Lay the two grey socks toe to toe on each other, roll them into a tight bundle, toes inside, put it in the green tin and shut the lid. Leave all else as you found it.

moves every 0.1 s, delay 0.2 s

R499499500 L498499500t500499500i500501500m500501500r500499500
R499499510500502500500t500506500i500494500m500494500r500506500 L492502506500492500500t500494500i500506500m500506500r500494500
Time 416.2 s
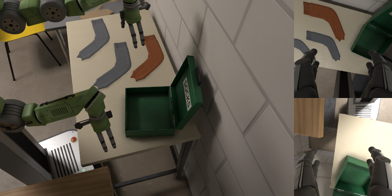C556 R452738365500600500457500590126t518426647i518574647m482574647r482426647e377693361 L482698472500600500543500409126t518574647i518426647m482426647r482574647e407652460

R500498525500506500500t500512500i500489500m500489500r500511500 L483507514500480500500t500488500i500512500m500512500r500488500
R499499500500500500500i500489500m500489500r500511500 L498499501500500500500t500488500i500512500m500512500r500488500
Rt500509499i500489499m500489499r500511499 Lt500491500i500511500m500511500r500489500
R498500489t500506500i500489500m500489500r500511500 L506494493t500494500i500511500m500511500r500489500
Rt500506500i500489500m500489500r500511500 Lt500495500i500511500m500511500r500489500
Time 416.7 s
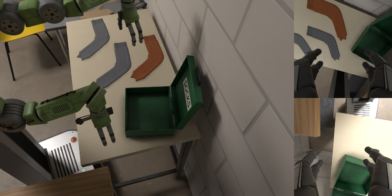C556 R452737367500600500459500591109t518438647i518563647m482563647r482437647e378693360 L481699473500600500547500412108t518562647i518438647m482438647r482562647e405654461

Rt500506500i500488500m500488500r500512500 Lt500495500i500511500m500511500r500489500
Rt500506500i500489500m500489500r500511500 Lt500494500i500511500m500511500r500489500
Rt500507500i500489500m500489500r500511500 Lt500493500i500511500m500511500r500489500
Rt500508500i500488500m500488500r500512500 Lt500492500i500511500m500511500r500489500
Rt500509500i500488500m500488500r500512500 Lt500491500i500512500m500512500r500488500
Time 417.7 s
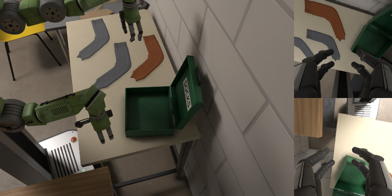C556 R452738366500600500458500591053t518460647i518529647m482529647r482471647e377693361 L481699472500600500546500411053t518540647i518470647m482470647r482530647e406652461

R500500501t500512500 L497499501500499500500t500488500
R510501508500502500500t500505498i500490497m500490497r500510497 L491503507500490500500t500494498i500511497m500511497r500489497
R523502516500505500500t500501500i500499500m500499500r500501500 L482508515500478500500t500498500i500501500m500501500r500499500
R529502524500507499500t500502500 L476512521500470500500t500498500
R526503528500508499500 L475512523500467500500i500496501m500496501r500504501
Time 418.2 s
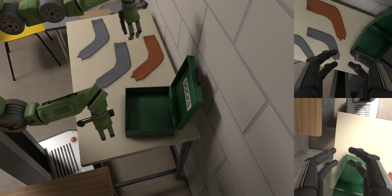C556 R455738368500600500460500592028t518476646i518520646m482520646r482480646e379693361 L479699474500600500554500416028t518524646i518480646m482480646r482520646e406653461

R518502531500510500500 L475512523500467500500
R510500534500511500500 L475511523500468500500
R500498536500512499500 L475511522500468500500
R492498537500512499500 L474511522500468500500
R485497536501512499500 L474511522500468501500e484512507
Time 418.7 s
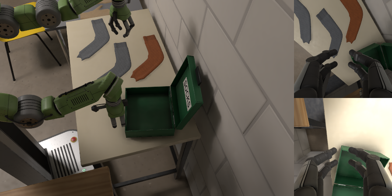C556 R465740383499600499476500597029t518477646i518522647m482522647r482478647e392692364 L468706486501600500591499458029t518523647i518478647m482478647r482522647e396664465

R480497535501512500500e495498504 L475511522500468501500e485510507
R477496534501511500500 L476511522500468501500e486511507
R474497532500510500500 L476512522500468500500e485511506
R474496531500510500500 L476511521500468500500e485510506
R472497530501510500500 L475512521500468500500
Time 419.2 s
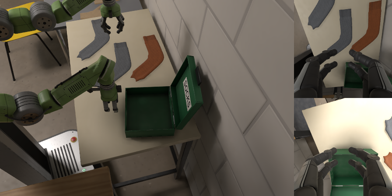C556 R457738402500600500496500600029t518478646i518522647m482522647r482478647e391690366 L455712497500600500599500514029t518522647i518478647m482478647r482522647e387671469

R471497529501509500500 L475512522501468501500
R470497528501509500500 L476512522501468501500
R470496529501509501500 L476511521500467500500e487508506
R470497530500509501500 L476511521500467500500
R470497530500509501500 L476511521500468500500
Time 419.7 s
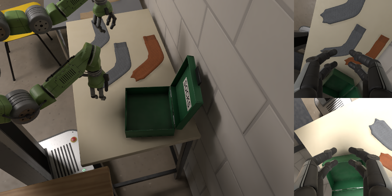C556 R443737417501600500513500599029t518478646i518522647m482522647r482478647e387687366 L443718509500600500576500565029t518522647i518478647m482478647r482522647e380677472

R470497530501509500500 L476512521500468500500
R470497530501510500500 L476512521500468500500
R470498531501510500500 L476511521501468501500
R471499531500510501500 L476510522501468501500
R473498532500509501500e504497518 L476511521500468500500
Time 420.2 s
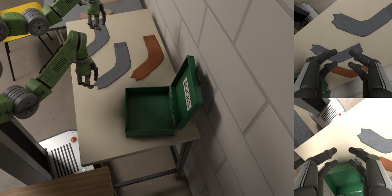C556 R428735433501600499530500595029t518478646i518522647m482522647r482478647e386684369 L432724520500600500528500596029t518522647i518478647m482478647r482522647e373683475

R475499532501510500500e503499520 L477512521500469500500e495508505
R476499532501510500500 L477514520500471500500
R478499530501509500500 L480513518501476500500
R481500526501508501500 L483514514501481500500
R487500519501506501500 L488511509500488500500
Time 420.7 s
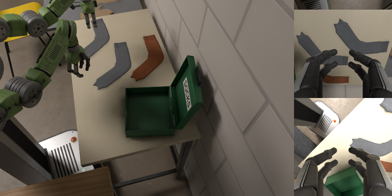C556 R415735450500600499546501589029t518478646i518522647m482522647r482478647e388682378 L420731531500600500474500597029t518522647i518478647m482478647r482522647e368688479

R492499512501504500500 L492508505500493500500
R496500504 L496503501
hold
hold
hold
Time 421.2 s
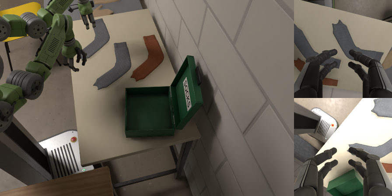C556 R410735458500600500553500585029t518478646i518522647m482522647r482478647e388680385 L416736536500600500459500591029t518522647i518478647m482478647r482522647e365691480

R500499499
hold
hold
L499498498
hold
hold
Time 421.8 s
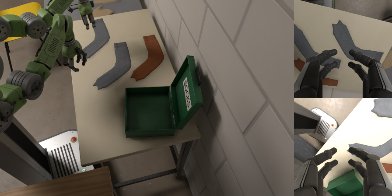C556 R411735458500600500552500585029t518478646i518522647m482522647r482478647e388680385 L416735536500600500459500591029t518522647i518478647m482478647r482522647e365691480

hold
hold
B501504499
B502511498
L500500500500499500500 B504521496
L499501502 B505530494
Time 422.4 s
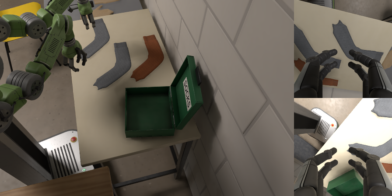C556 R411735458500600500552500585029t518478646i518522647m482522647r482478647e388680385 L415735535500600500459500591029t518522647i518478647m482478647r482522647e365691480

B507539493
B508547492
B509553490
B510556489
B511558489
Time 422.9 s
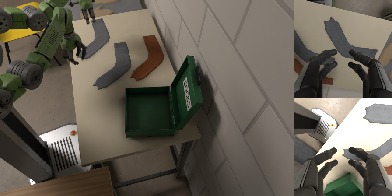C556 R408735472500600500554500584029t518478646i518522647m482522647r482478647e383680400 L414735549500600500460500592029t518522647i518478647m482478647r482522647e363691495

B511560489
B511559489
B510556489
B509551490
B508546491
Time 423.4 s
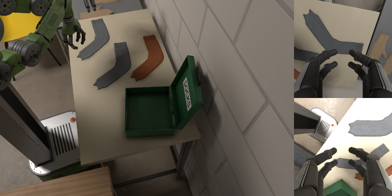C556 R403735500500600500557500582029t518478646i518522647m482522647r482478647e376680428 L413735576500600500464500593029t518522647i518478647m482478647r482522647e359691524

B507539493
B505531494
B504522496
B502512498
hold
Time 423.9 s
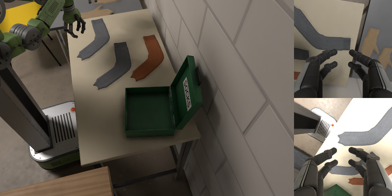C556 R400736520500600500560500580029t518478646i518522647m482522647r482478647e371680448 L412735596500600500467500594029t518522647i518478647m482478647r482522647e357691545

hold
R499499497
hold
hold
hold
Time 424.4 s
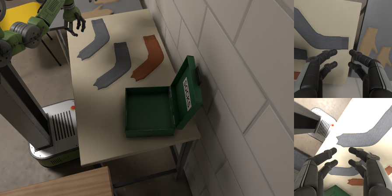C556 R400735522500600500560500580029t518478646i518522647m482522647r482478647e370680451 L412735598500600500467500594029t518522647i518478647m482478647r482522647e357691548

R499502500 L499501500
R499506498e500507500 L499505498e501506500
R499513497e500514500 L500512497e501514500
R500520497e500520501 L500519497e501521501
R500525498e501523501 L500524499e500524500
